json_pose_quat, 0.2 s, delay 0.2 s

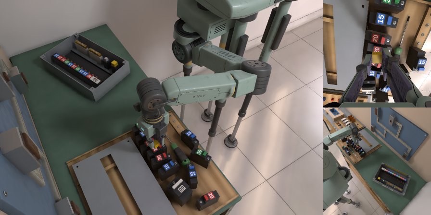R 576 287 135, 0 2 -100, -99 -15 0, 20. Base. Camera 792 680 923, -32 -51 -80, -84 54 -1
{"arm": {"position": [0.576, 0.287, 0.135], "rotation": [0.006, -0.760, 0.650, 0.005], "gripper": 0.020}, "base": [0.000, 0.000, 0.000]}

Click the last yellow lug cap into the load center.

{"arm": {"position": [0.564, 0.178, 0.135], "rotation": [-0.001, -0.772, 0.636, -0.001], "gripper": 0.011}}
